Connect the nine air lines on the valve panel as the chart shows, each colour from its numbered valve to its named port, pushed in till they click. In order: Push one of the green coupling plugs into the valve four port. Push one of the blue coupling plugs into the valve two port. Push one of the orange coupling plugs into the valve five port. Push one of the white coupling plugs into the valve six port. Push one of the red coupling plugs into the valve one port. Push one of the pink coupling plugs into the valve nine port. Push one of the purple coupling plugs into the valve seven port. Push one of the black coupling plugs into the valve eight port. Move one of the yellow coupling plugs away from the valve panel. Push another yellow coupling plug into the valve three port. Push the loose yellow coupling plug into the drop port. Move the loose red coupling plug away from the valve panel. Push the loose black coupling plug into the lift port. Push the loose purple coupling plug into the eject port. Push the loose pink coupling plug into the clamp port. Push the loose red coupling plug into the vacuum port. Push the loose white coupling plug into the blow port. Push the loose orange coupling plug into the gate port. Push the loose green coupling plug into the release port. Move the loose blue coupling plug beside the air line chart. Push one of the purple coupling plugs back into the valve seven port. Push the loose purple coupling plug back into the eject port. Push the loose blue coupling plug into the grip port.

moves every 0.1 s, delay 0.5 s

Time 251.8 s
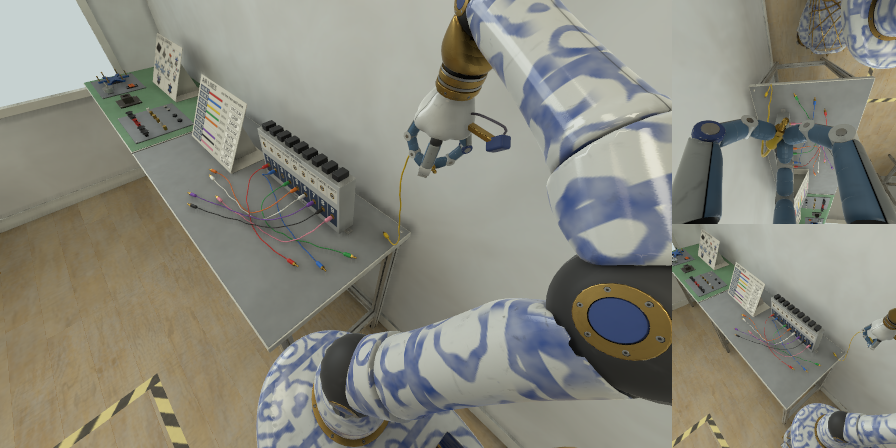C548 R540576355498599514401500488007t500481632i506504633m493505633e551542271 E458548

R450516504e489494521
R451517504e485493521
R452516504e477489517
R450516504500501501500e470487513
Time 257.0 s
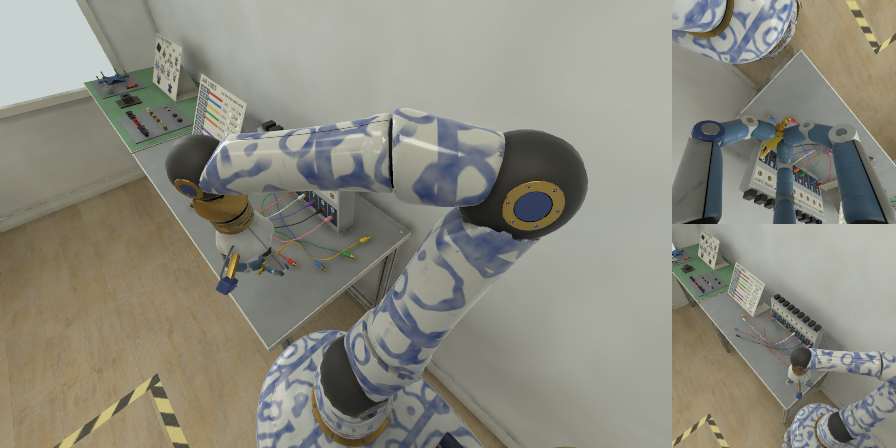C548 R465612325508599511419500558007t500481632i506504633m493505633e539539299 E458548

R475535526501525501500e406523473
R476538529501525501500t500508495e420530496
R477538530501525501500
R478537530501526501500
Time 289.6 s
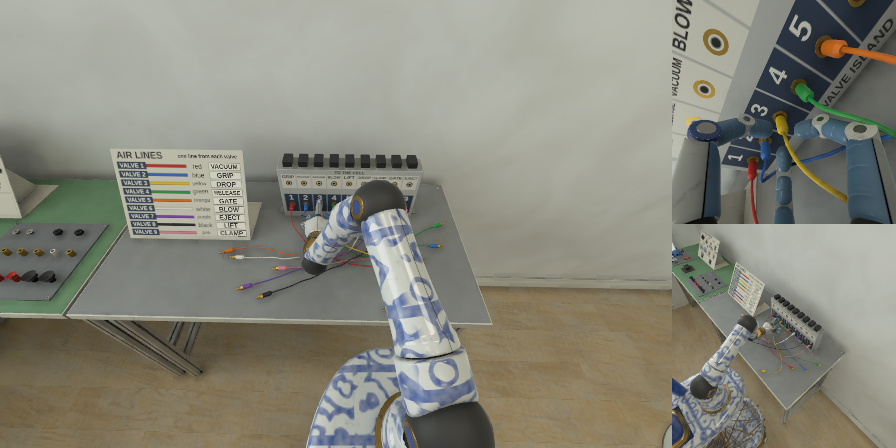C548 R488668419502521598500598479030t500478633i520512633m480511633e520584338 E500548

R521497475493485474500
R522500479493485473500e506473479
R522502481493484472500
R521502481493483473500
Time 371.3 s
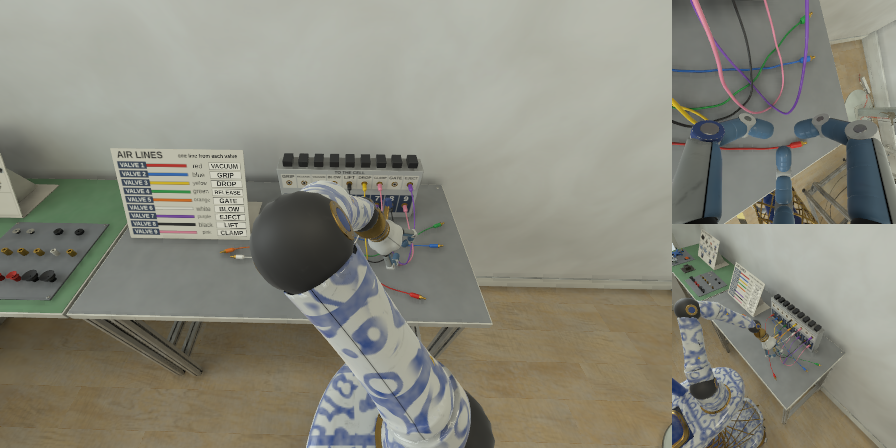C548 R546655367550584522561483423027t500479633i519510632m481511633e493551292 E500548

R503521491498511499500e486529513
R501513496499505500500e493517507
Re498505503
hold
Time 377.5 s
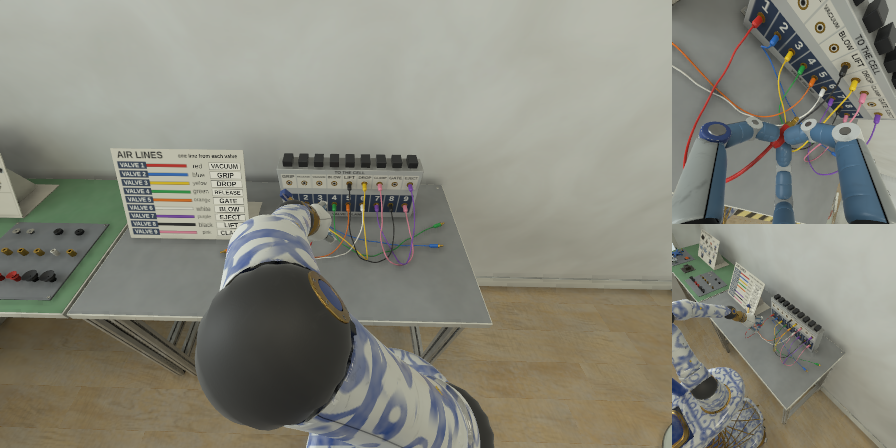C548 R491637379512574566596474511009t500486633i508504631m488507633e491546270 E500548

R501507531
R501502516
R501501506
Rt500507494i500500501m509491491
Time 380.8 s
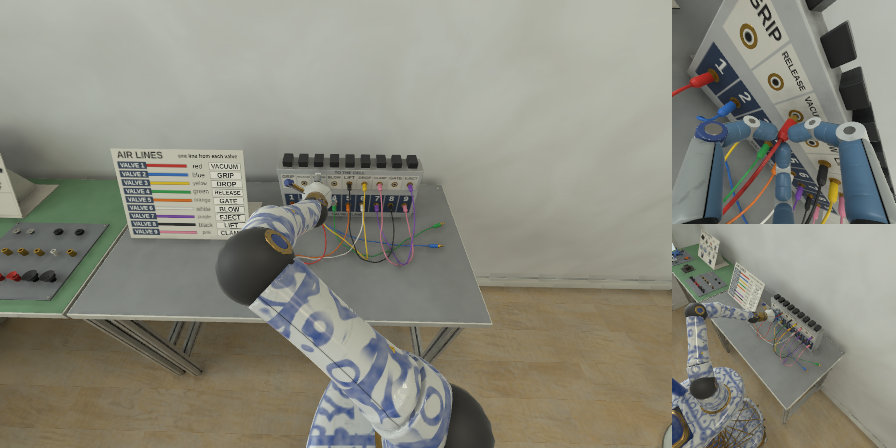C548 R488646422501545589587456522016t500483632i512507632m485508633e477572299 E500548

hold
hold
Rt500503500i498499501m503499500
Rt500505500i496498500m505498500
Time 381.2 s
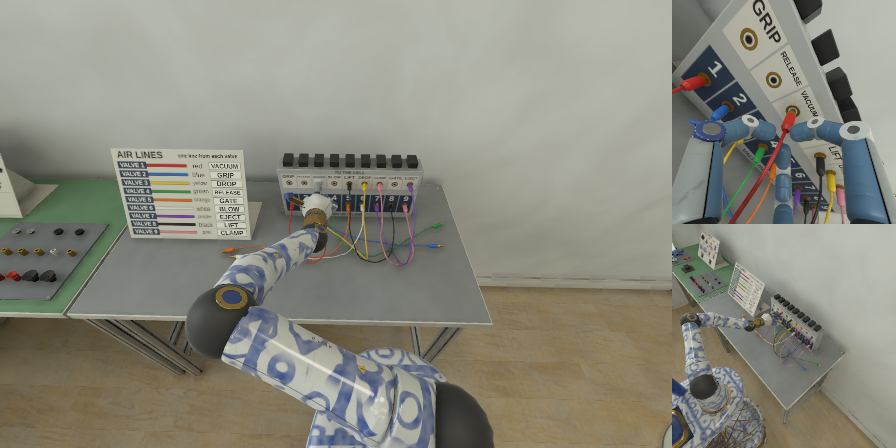C548 R488646419501524597587452510019t500482632i514508631m484508633e463592290 E500548

Rt500505500
Rt500504500i496497500m505497500
Rt500504500i496498500m504497500
Rt500504500i496498500m504497500
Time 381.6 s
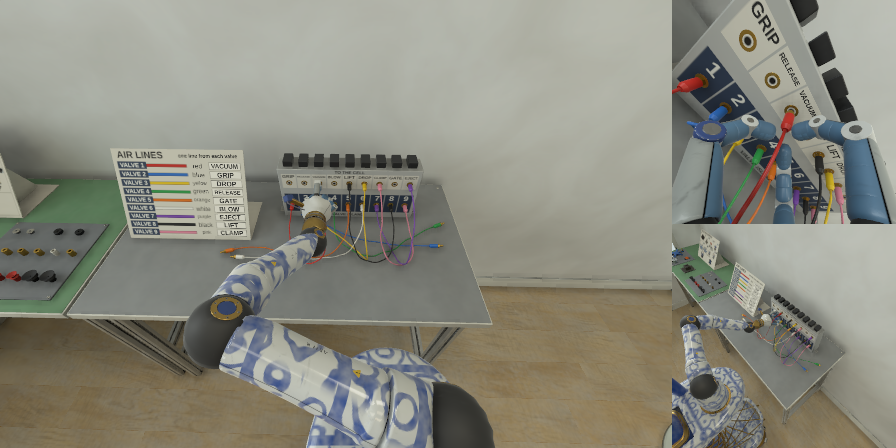C548 R488646419502521598587451509020t500482632i515509632m484509633e461597288 E500548

Rt500504500i496498500m505497500
Rt500504500i496497500m505497500
Rt500505500i496497500m505497499
Rt500501500i495497500m501499499
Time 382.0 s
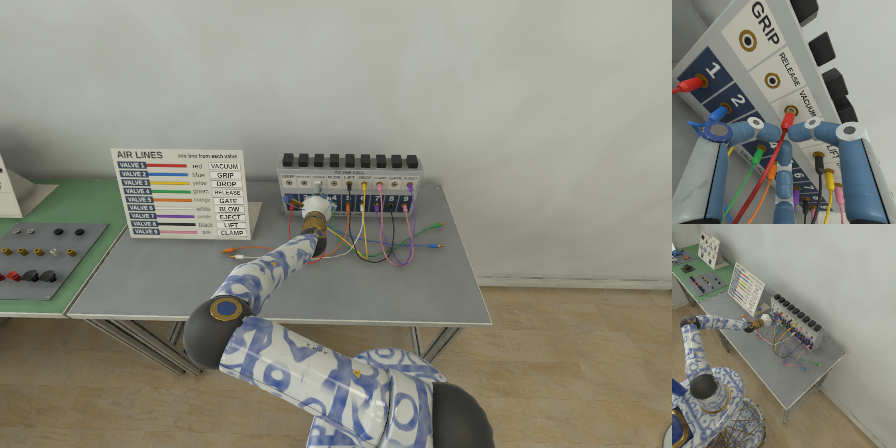C548 R488646419502521598587451509009t500488632i511506633m490506633e461597288 E500548

Rt500500499i494497499
Rt500502499i498498498m503498498
Rt500511492i487493488m514491488
Rt500519485i478487475m524486475
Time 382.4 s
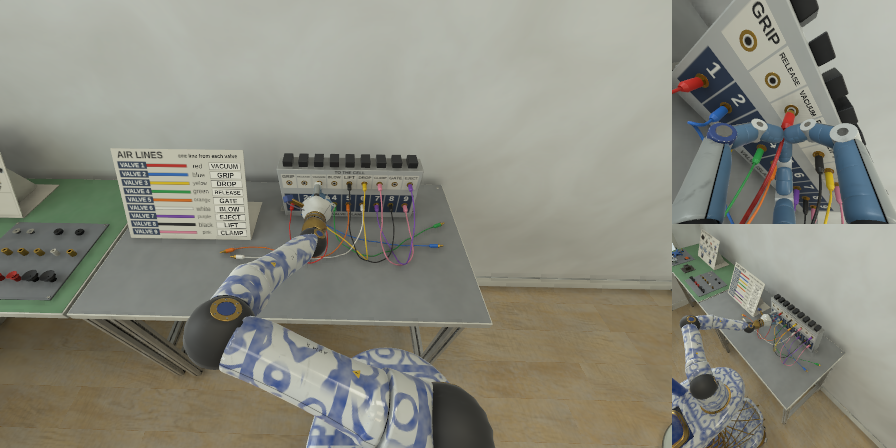C548 R488646418502521598587451509001t500491633i507504633m493504634e461597288 E500548

Rt500524478i472484464m529483464
Rt500523479i473484466
Rm527483467
R500500503
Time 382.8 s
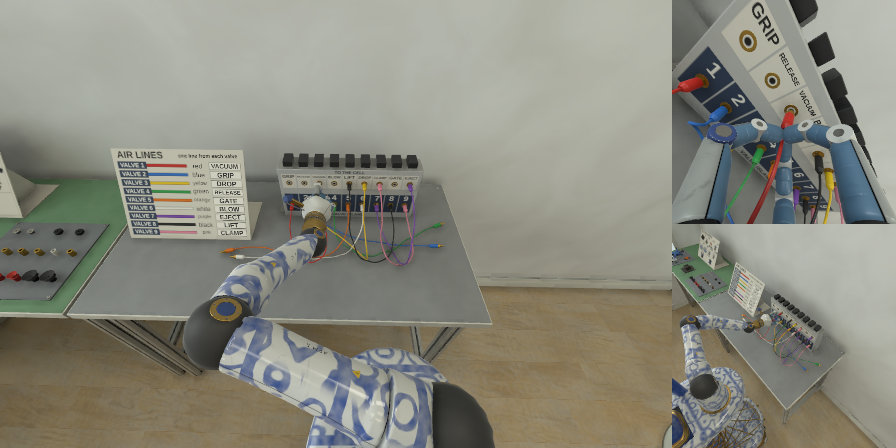C548 R488645418502521598587451509000t500491633i506503634m493504634e461597288 E500548

R500500506
R501500508
R501500510t500521481
R501500512
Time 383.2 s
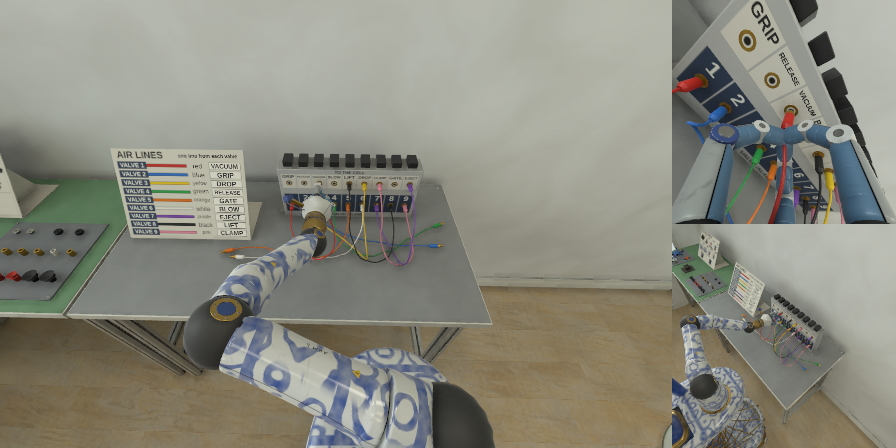C548 R488645418502521598587451508000t500493632i505503633m494504632e461597288 E500548

R501500513
R501500515
R500500516m527483468
hold
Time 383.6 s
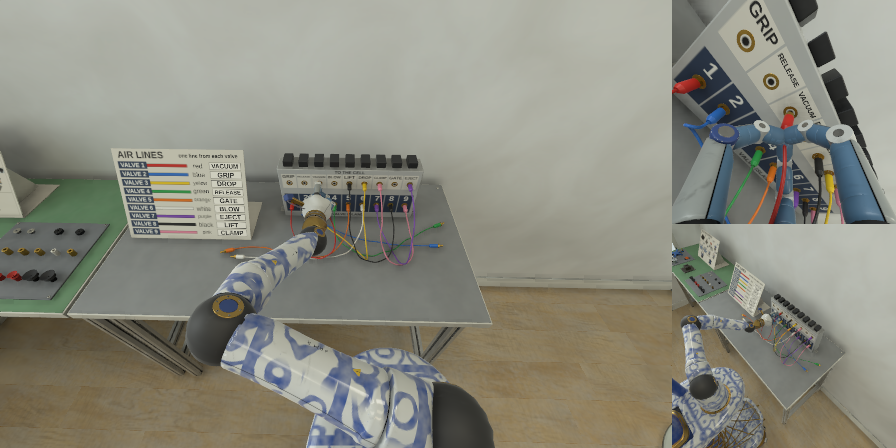C548 R488645420502521598587451508000t500494631i505503633m494504632e461597290 E500548

R501501511m527484469
hold
Ri473484468
R502501510i474485468m527484470
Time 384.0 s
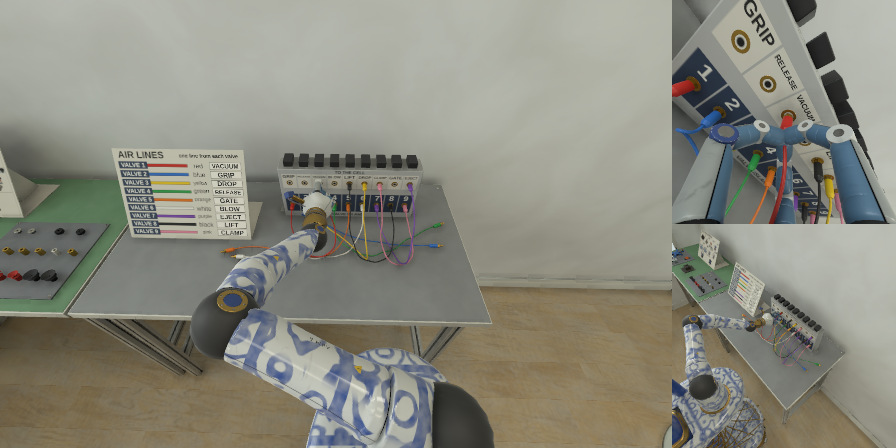C548 R488645423502521598587451508000t500494631i505503632m494504631e462597292 E500548

R501501506t500513489i481489479m520489480e500503502
R501500502t500498498i498499494m503498495
R501500499t500487502i512507500m489506501
R500500498t500485503i514508501m487508502
R500499497t500485504i514509502m486509504
R499497494t500495501i506504501m494504502
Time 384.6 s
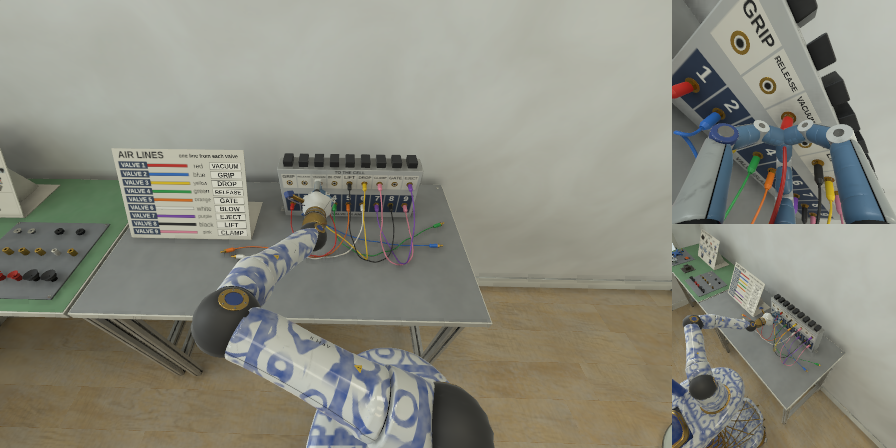C547 R488645423502521598587451508000t500493631i505503632m494503631e462597293 E500548

R500490489i501501500
R499481482t500502500m501500500
R495473471499498498500
R491472463496495496500t500501500e505460465
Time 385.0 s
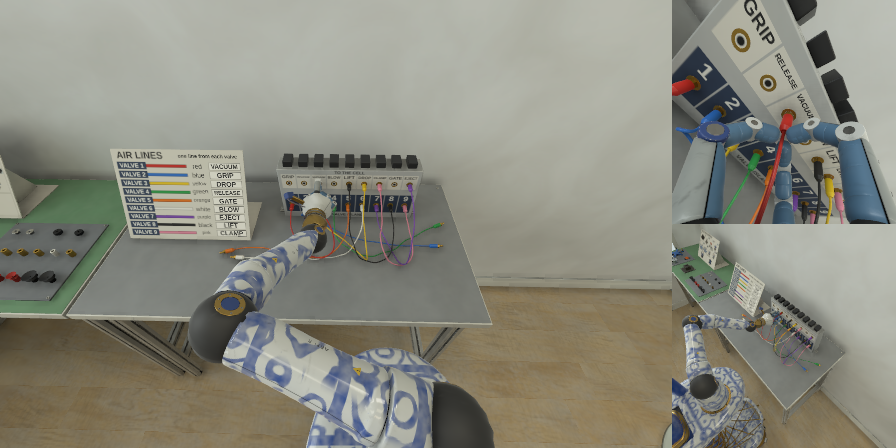C548 R488645421502521598587451508016t500483632i513507631m487507631e461598290 E500548

R482482463490489491500
R473495470485484487500
R467505478482480485500
R467508483482478486500
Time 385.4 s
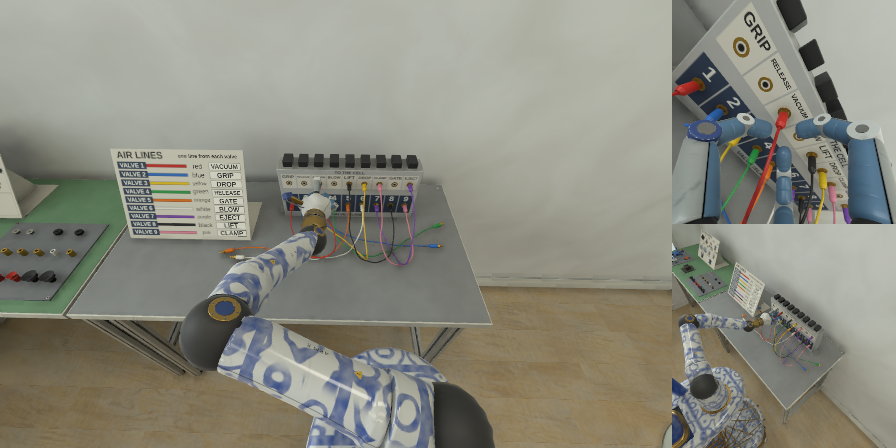C548 R487641416502521598587451509029t500478633i519511632m481511633e461593286 E500548

R468509486482476488500
R470508488482476490500
R474506490484478492500
R479504491487481494500e556475535
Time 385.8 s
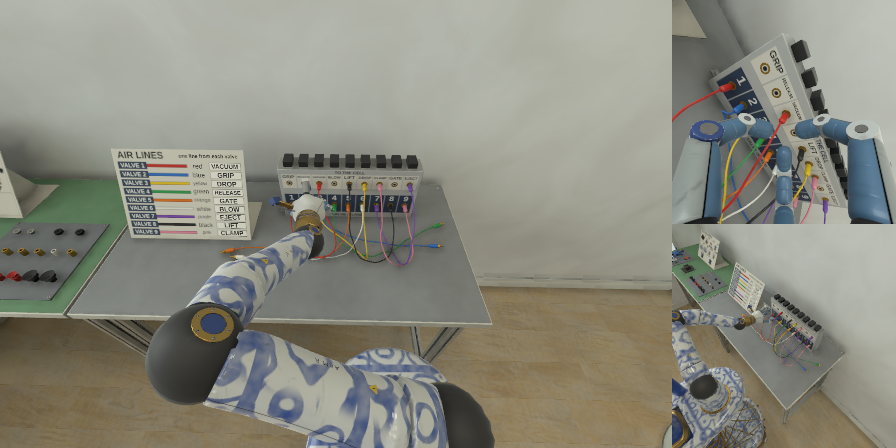C548 R480635402491533594578444527027t500478633i519511632m481511633e467574275 E500548

R481504491489482495500e552484535
R482504493491483496500e542492532
R484504495492483498500e519501522
R484508494491483498500e497508512
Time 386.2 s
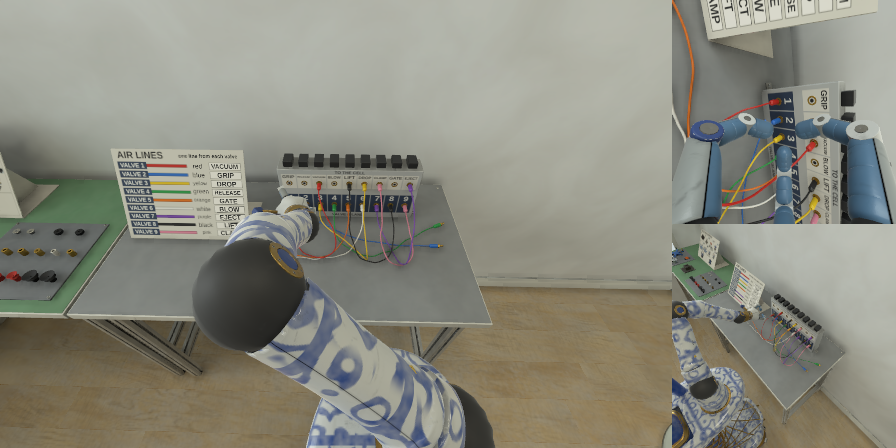C548 R467640395473558577553443562027t500478633i519511632m481511633e486553283 E500548

R482511492490481496500e487513511
R477513490489477496500
R473517489489473497500
R469520488491470498500
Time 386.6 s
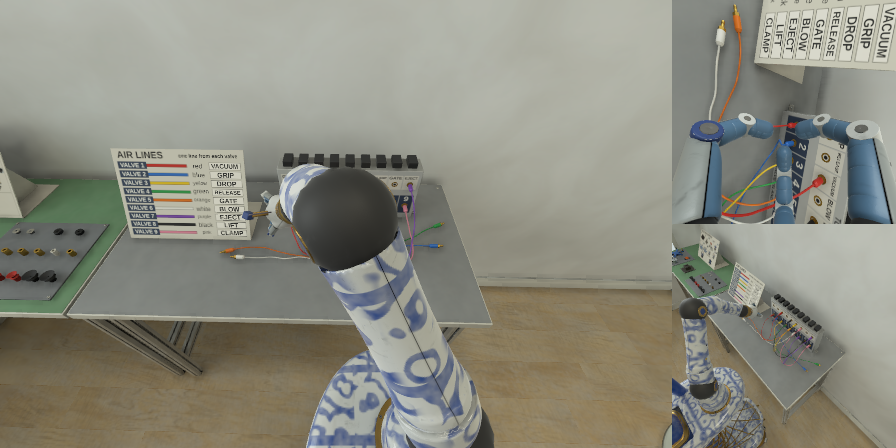C548 R458642391461571559531450581027t500478633i519511632m481511633e505546296 E500548

R470526488493472499500
R476536491495477500500
R484540494496485500500
R492536497498492501500
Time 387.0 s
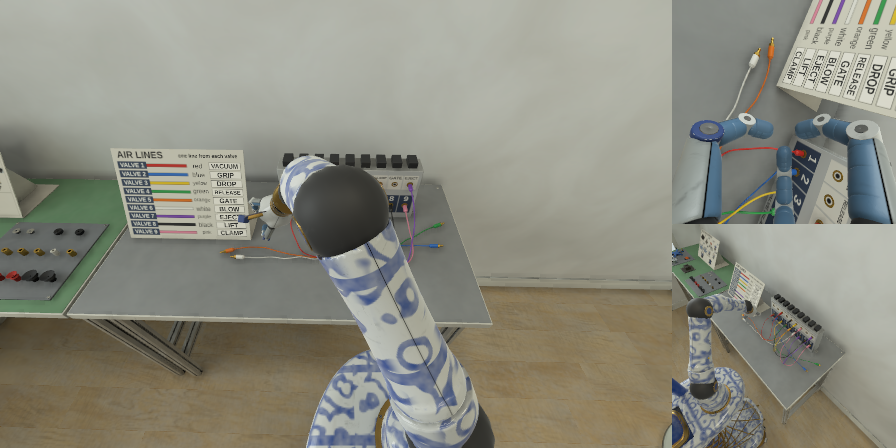C548 R449647388452580536504461592027t500478633i519511632m481511633e502551302 E500548

R498525499
R500512500
hold
hold
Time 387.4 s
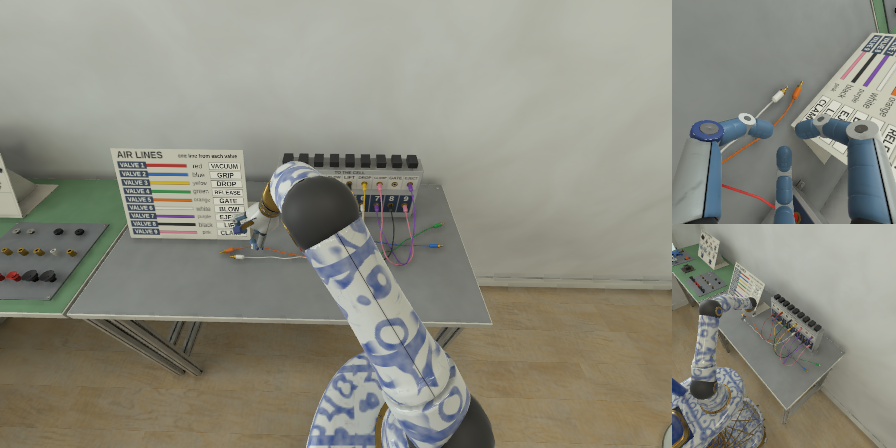C548 R437658382446584507468471590027t500478633i519511632m481511633e496563312 E500548

hold
R492505502
R483511503500501500500
R478515503
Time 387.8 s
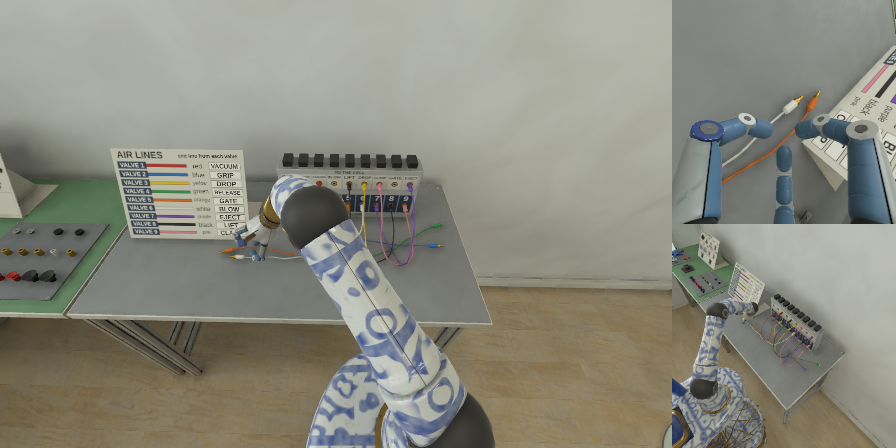C548 R435669381445584502461473588027t500478633i519511632m481511633e494570317 E500548

R478515503
R481517503501501500500
R483519502
R489518501
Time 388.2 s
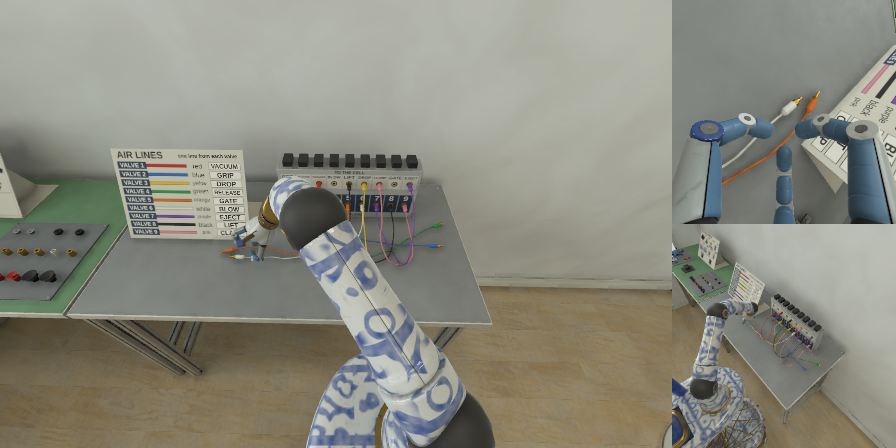C548 R433671382445584502462473588027t500478633i519511632m481511633e493571318 E500548

R495515501
R499509500
hold
hold
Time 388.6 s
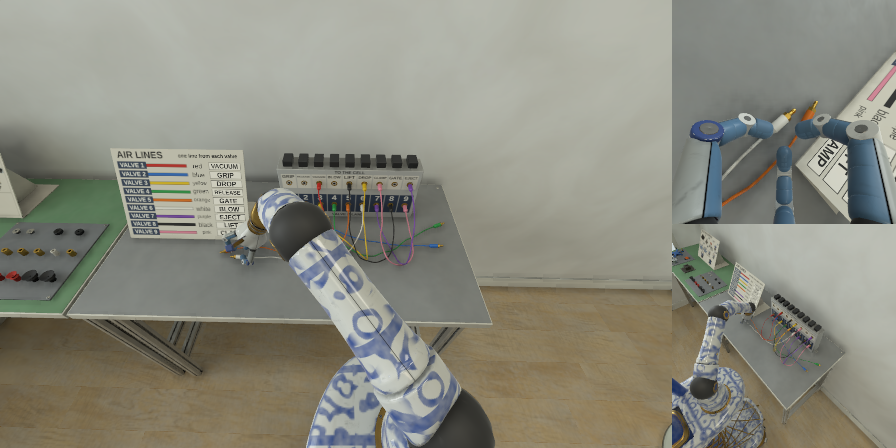C548 R424678383446584503462473589027t500478633i519511632m481511633e488580319 E500548

R500501500m500499500
hold
R500502500
hold
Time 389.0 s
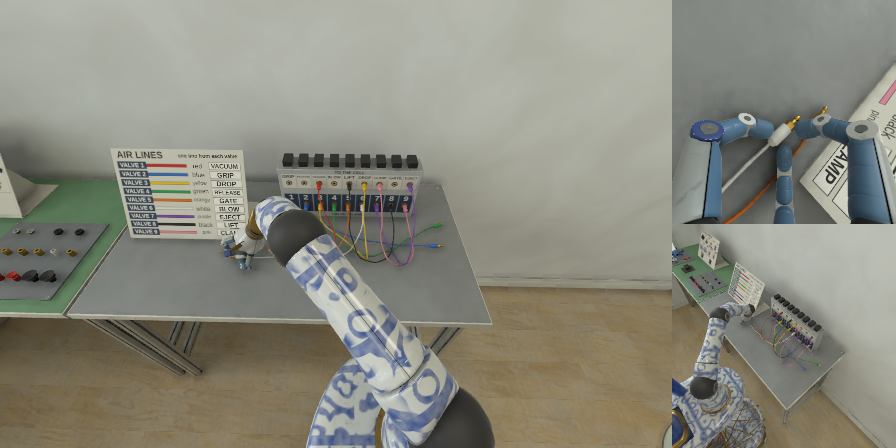C548 R422683383446584503463472589027t500478633i519511632m482511632e486585320 E500548

R500502500499500500500m499498500
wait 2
R495499499
R491496497m498498501
R492496493499499501500
R496498490e501495499
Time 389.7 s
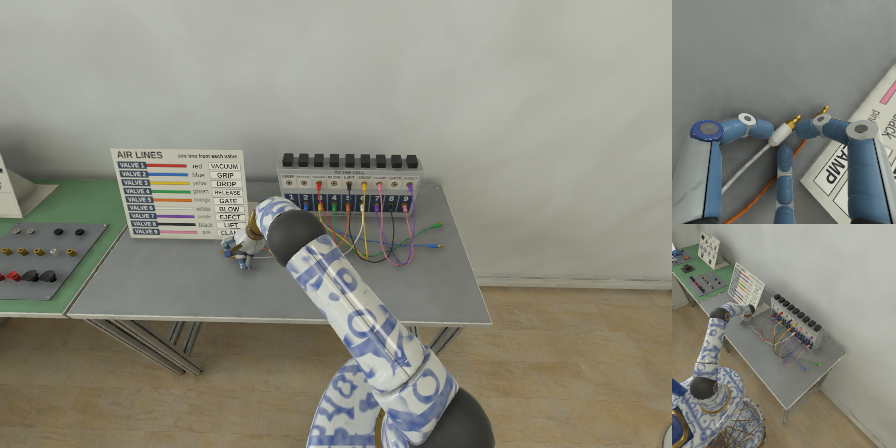C548 R422683383446584503463472589027t500479633i519511632m482511632e486585320 E500548

R499499489m501501500e502492498
R499499489e501492497
R499500489
R500500489
